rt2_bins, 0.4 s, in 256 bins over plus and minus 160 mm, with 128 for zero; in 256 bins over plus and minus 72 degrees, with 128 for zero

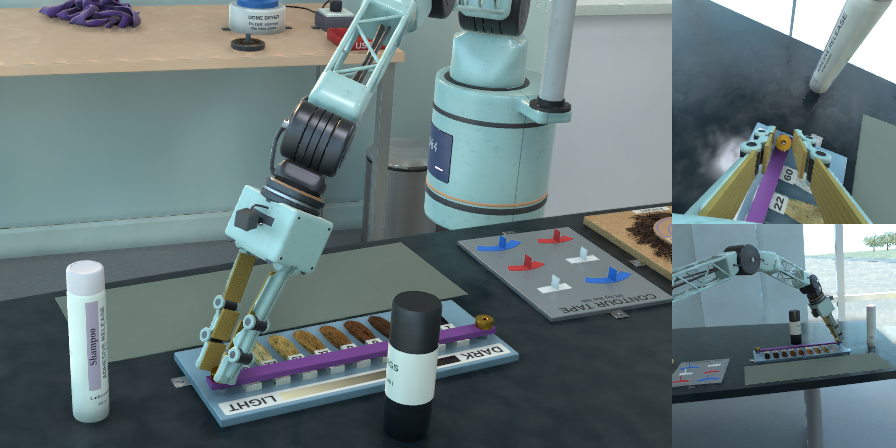R 863 897 64, 44 17 -88, 37 -93 0, 32. Camera 1170 2195 839, -31 -87 -39, -95 32 5

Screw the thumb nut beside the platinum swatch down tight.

0 128 128 128 128 128 162 208
